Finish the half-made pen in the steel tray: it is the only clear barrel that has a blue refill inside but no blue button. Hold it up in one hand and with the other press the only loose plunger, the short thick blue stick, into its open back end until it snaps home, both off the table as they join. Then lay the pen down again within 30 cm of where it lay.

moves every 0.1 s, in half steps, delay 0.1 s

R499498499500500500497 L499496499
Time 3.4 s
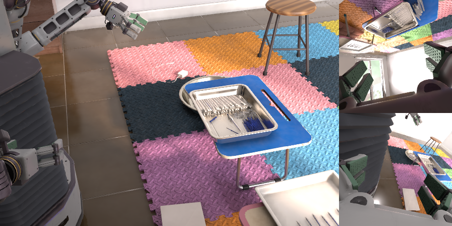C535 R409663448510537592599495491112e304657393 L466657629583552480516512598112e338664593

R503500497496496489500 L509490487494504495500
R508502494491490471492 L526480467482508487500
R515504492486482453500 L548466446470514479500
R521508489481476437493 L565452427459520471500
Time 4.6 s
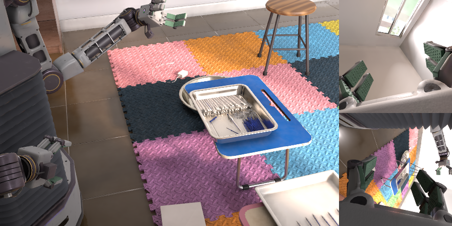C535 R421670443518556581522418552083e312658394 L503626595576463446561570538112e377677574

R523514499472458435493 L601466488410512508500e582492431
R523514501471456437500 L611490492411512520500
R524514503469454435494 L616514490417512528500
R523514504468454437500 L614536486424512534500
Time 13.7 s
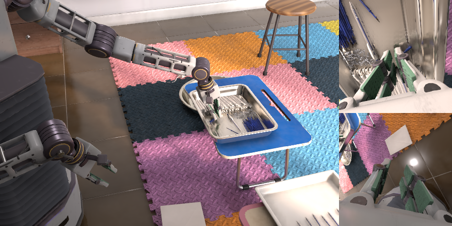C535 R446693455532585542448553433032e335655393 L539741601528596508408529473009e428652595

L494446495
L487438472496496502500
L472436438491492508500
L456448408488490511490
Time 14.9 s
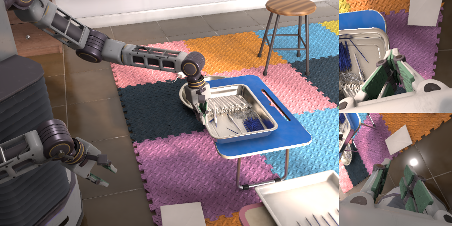C535 R446693455532585542448553433032e335655393 L523723564514599497411511456000e419658598

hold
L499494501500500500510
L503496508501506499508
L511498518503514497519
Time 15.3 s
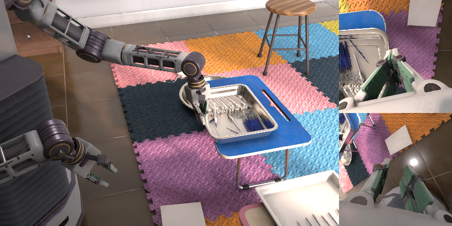C535 R446693455532585542448553433032e335655393 L523723564514599497411511456004e420658598

L520500529504522498500
L526500537505530497524
L528500541507534495500
L528500544507534495515
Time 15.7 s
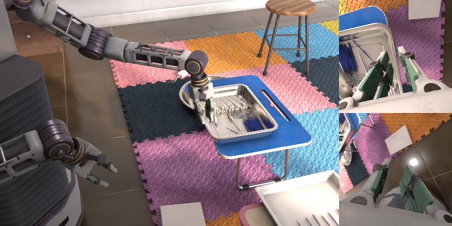C535 R446693455532585542448553433032e335655393 L527724570514599497405513471029e422655599

L528502544507532495500
L530504548507534495516
L527508551505528497500
L519512554505522497508
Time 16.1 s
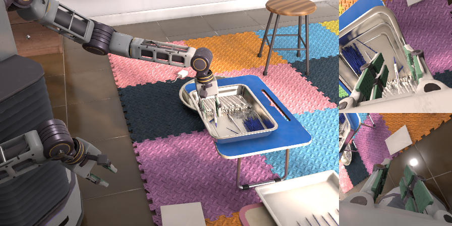C535 R446693455532585542448553433032e335655393 L534726581516599498401516500055e428650599

L513512549503514497500
L507510538501506499500
L503504521501502499500
hold
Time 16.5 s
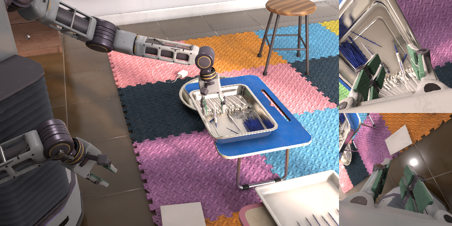C535 R446693455532585542448553433032e335655393 L537729590517599498402517508060e429648599

hold
hold
L499500501501498501490
L499502504500496503472
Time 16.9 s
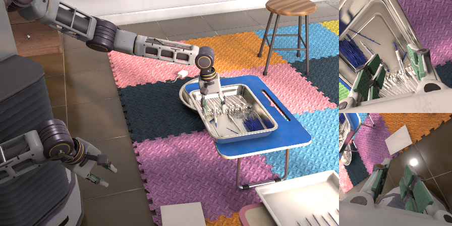C535 R446693455532585542448553433032e335655393 L537729591517598498402517509060e429648599

L499506504499494504500
L498510506500494506476
L499524504502496504500
L503534503501496501496
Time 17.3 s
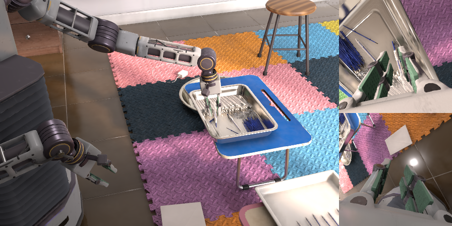C535 R446693455532585542448553433032e335655393 L537733593513599499401513505021e433648595

L503534500500498500500
L503528500
L501522499
L500514500
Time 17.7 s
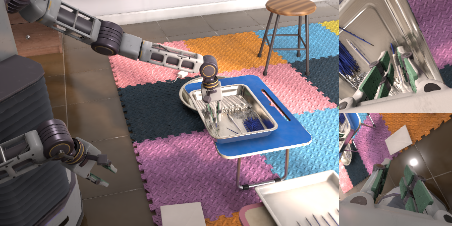C535 R446693455532585542448553433032e335655393 L538740593513599499401513504020e436647590

hold
hold
hold
hold
L497496500
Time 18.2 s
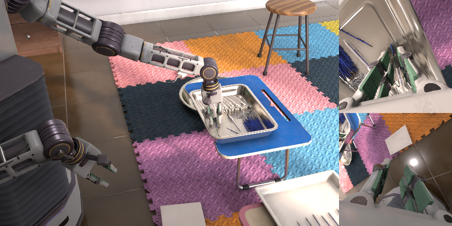C535 R446693455532585542448553433032e335655393 L538742593513599499401513504020e437647587

L499498499
L499500499
L499500499
L497494500
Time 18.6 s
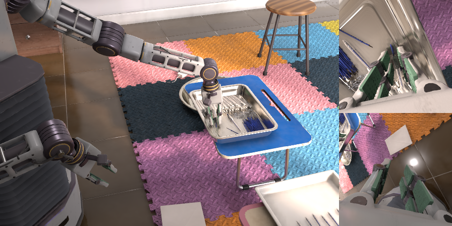C535 R446693455532585542448553433032e335655393 L538743593513599499401513504020e438646586

hold
hold
hold
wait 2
R499498499500500500497 L499496499500500500493
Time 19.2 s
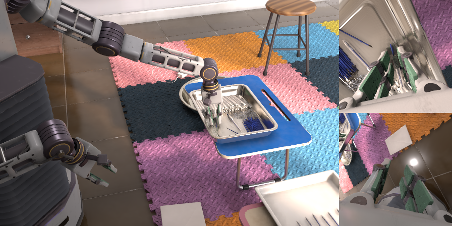C535 R446693455532585542448553433032e335655393 L538743593513599499401513504020e438646587

R499498499500500500497
R497496500500500500497 L497494500
R499496501
L497494500500500500488
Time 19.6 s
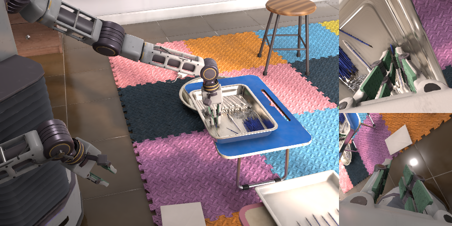C535 R446693455532585542448552433029e335655393 L538743593513599499401513504013e438646586

hold
hold
L496488502493500499500
L495476503480502498500
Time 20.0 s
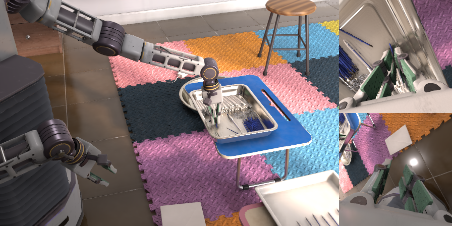C535 R446693455532585542448552433029e335655393 L538742593513599497401513504009e438646587

L495456503467506495500
L492438503457508494500
L487414494449504495500
L482392476440500495500
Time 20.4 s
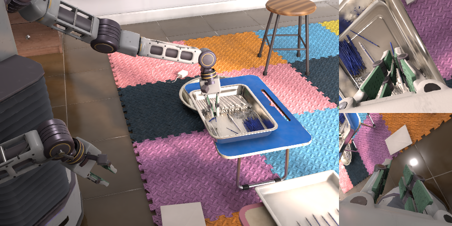C535 R446693455532585542448552433029e335654393 L537730592516593468402518502009e432647597

L470390449438492498500
L460404419435484504500
R499498499 L451428398437480508500
L450448391441476509500
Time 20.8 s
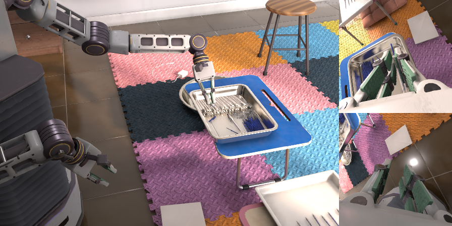C535 R446693455532585542448552433029e335655393 L530711577521571433402514484009e419656602

L446460386444474509500
L448466384447472509500
L446470383450470509500
L445478384455470511500
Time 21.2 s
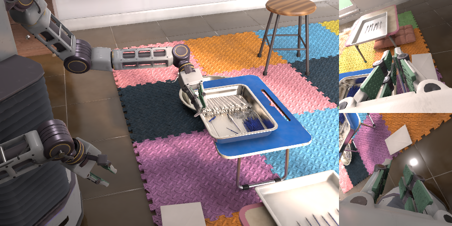C535 R446693455532585542448552433029e335655393 L520705555532547418407499464009e405667596

L444488386464472514500
L441496386475474516500
L439502385483474519500
L439506387489476522500
